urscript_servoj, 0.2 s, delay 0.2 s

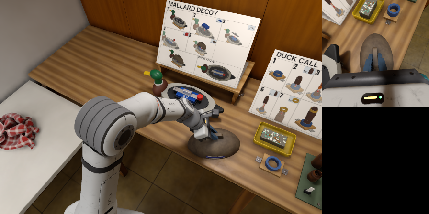R joints 25 22 118 -61 33 -74, 491 -316 90, 10 -57 -81, -98 -17 0, 14. Torso joints 445. Base. Camera 27 -263 900, 57 19 -80, 20 -98 -9
servoj([0.4319, 0.3819, 2.0661, -1.0664, 0.5788, -1.2905])
rq_move(223)
set_torso([0.445])
set_base([0.000, 0.000, 0.0000])

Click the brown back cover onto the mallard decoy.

servoj([0.4318, 0.3529, 2.0580, -1.0197, 0.5968, -1.3464])
rq_move(242)
